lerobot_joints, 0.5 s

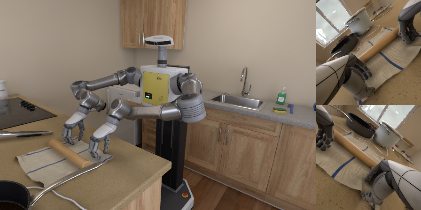R joints 60 50 -70 121 35 -81 83, 632 -124 927, 0 0 -100, 100 4 0, 29, tips 15 28 134, 25 74 136, 6 73 135, -12 74 132. L joints 75 48 -87 120 38 -75 95, 627 74 926, 0 0 -100, -100 6 0, 29, tips 15 -28 134, 25 -74 135, 7 -74 135, -11 -74 132. Torso joints 714. Base. Camera 1099 744 1400, -77 -57 -28, -60 80 4
{"right_j1.pos": 60.4, "right_j2.pos": 50.4, "right_j3.pos": -70.0, "right_j4.pos": 121.0, "right_j5.pos": 35.4, "right_j6.pos": -81.4, "right_j7.pos": 82.8, "right_grip.pos": 28, "right_thumb_x.pos": 14.9, "right_thumb_y.pos": 28.2, "right_thumb_z.pos": 134.2, "right_index_x.pos": 24.8, "right_index_y.pos": 73.8, "right_index_z.pos": 135.7, "right_middle_x.pos": 6.3, "right_middle_y.pos": 73.5, "right_middle_z.pos": 135.0, "right_ring_x.pos": -11.8, "right_ring_y.pos": 74.0, "right_ring_z.pos": 131.5, "left_j1.pos": 74.8, "left_j2.pos": 48.2, "left_j3.pos": -86.5, "left_j4.pos": 120.2, "left_j5.pos": 38.4, "left_j6.pos": -75.4, "left_j7.pos": 94.8, "left_grip.pos": 28, "left_thumb_x.pos": 14.8, "left_thumb_y.pos": -27.9, "left_thumb_z.pos": 134.2, "left_index_x.pos": 24.8, "left_index_y.pos": -73.5, "left_index_z.pos": 135.2, "left_middle_x.pos": 6.7, "left_middle_y.pos": -73.5, "left_middle_z.pos": 135.1, "left_ring_x.pos": -11.4, "left_ring_y.pos": -74.4, "left_ring_z.pos": 131.6, "t1.pos": 714.1, "forward.pos": 0.0, "left.pos": 0.0, "turn_left.pos": 0.0}

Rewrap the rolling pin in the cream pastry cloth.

{"right_j1.pos": 60.1, "right_j2.pos": 50.2, "right_j3.pos": -70.2, "right_j4.pos": 120.2, "right_j5.pos": 35.2, "right_j6.pos": -80.4, "right_j7.pos": 82.0, "right_grip.pos": 24, "right_thumb_x.pos": 15.9, "right_thumb_y.pos": 31.0, "right_thumb_z.pos": 134.1, "right_index_x.pos": 24.7, "right_index_y.pos": 69.8, "right_index_z.pos": 135.6, "right_middle_x.pos": 6.3, "right_middle_y.pos": 70.5, "right_middle_z.pos": 135.0, "right_ring_x.pos": -11.8, "right_ring_y.pos": 70.0, "right_ring_z.pos": 131.5, "left_j1.pos": 74.4, "left_j2.pos": 47.8, "left_j3.pos": -86.7, "left_j4.pos": 119.4, "left_j5.pos": 38.1, "left_j6.pos": -75.0, "left_j7.pos": 94.6, "left_grip.pos": 24, "left_thumb_x.pos": 15.9, "left_thumb_y.pos": -31.1, "left_thumb_z.pos": 134.1, "left_index_x.pos": 24.8, "left_index_y.pos": -70.6, "left_index_z.pos": 135.2, "left_middle_x.pos": 6.7, "left_middle_y.pos": -70.5, "left_middle_z.pos": 135.0, "left_ring_x.pos": -11.4, "left_ring_y.pos": -70.4, "left_ring_z.pos": 131.6, "t1.pos": 713.6, "forward.pos": 0.0, "left.pos": 0.0, "turn_left.pos": 0.0}
